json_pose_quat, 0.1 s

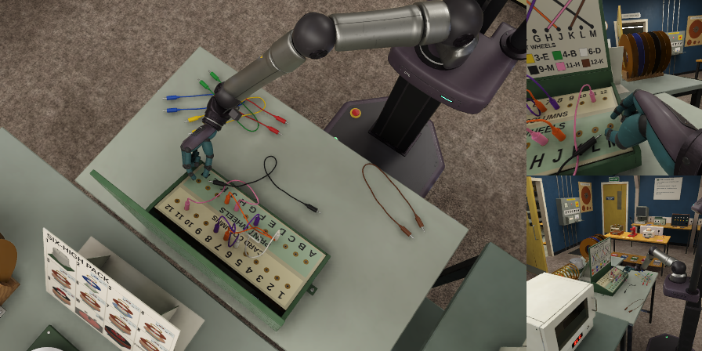R 668 -343 895, 61 53 -59, 79 -50 36, 10, tips 15 29 124, 15 64 126, 6 44 74, -10 40 66, -21 39 59. Base. Camera 910 75 2192, -25 -20 -95, -61 80 -1
{"arm": {"position": [0.668, -0.343, 0.895], "rotation": [0.058, -0.743, -0.495, -0.448], "gripper": 0.010, "thumb": [0.015, 0.029, 0.124], "index": [0.015, 0.064, 0.126], "middle": [0.006, 0.044, 0.074], "ring": [-0.010, 0.040, 0.066], "little": [-0.021, 0.039, 0.059]}, "base": [0.000, 0.000, 0.000]}

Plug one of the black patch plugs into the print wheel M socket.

{"arm": {"position": [0.668, -0.343, 0.898], "rotation": [0.054, -0.742, -0.497, -0.447], "index": [0.015, 0.065, 0.126], "little": [-0.021, 0.039, 0.060]}}
